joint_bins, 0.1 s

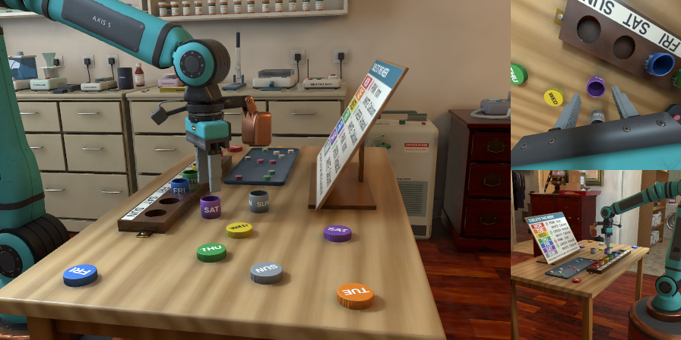R joints 24 -10 124 0 67 -44, 483 -184 832, 0 0 -100, -34 94 0, 56. Camera 488 -1068 1091, 9 96 -26, 99 -10 -3

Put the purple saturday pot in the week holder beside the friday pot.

128 128 128 128 128 128 130
